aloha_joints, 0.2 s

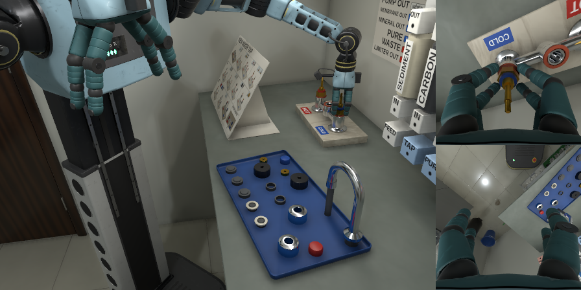R joints -22 134 47 119 -47 84 143, 366 -187 445, 0 0 -100, 0 100 0, 112, tips 19 -66 131, 19 66 131, -19 66 131, -19 -66 131. L joints 45 80 -69 71 -89 66 101, 400 580 105, 0 0 -100, -36 93 0, 26, tips 19 21 131, 19 -22 131, -19 -22 131, -19 22 132. Torso joints 828. Base. Camera 717 -435 586, -56 66 -51, 79 61 -7
[0.790, 1.394, -1.202, 1.239, -1.560, 1.146, 1.759, 0.24, 0.019, 0.021, 0.131, 0.019, -0.022, 0.131, -0.019, -0.022, 0.131, -0.019, 0.022, 0.132, -0.378, 2.339, 0.818, 2.082, -0.820, 1.459, 2.496, 1.00, 0.019, -0.066, 0.131, 0.019, 0.066, 0.131, -0.019, 0.066, 0.131, -0.019, -0.066, 0.131, 0.828, 0.000, 0.000, 0.000]

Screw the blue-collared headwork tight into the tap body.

[0.782, 1.394, -1.193, 1.242, -1.562, 1.147, 2.302, 0.24, 0.018, 0.021, 0.131, 0.019, -0.022, 0.132, -0.019, -0.021, 0.132, -0.019, 0.022, 0.132, -0.378, 2.338, 0.818, 2.082, -0.820, 1.459, 2.496, 1.00, 0.019, -0.066, 0.131, 0.019, 0.066, 0.131, -0.019, 0.066, 0.131, -0.019, -0.066, 0.131, 0.828, 0.000, 0.000, 0.000]
